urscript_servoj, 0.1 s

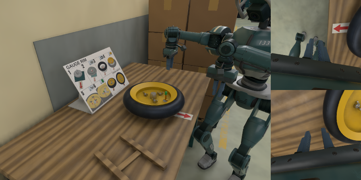R joints 99 75 -84 121 -81 101 118, 366 -322 185, 1 0 -100, 94 33 1, 30. L joints 93 21 -79 95 -86 101 -97, 441 41 184, 0 -1 -100, 15 -99 1, 14. Torso joints 339. Base. Camera 1141 376 584, -52 -71 -48, -80 60 -2
servoj([1.7204, 1.3033, -1.4602, 2.1061, -1.4115, 1.7648, 2.0533]) # right
rq_move(184) # right
servoj([1.6159, 0.3682, -1.3808, 1.6659, -1.5015, 1.7617, -1.6865]) # left
rq_move(223) # left
set_torso([0.339])
set_base([0.000, 0.000, 0.0000])

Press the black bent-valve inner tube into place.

servoj([1.7568, 1.2838, -1.4255, 2.0801, -1.3672, 1.8241, 2.0590]) # right
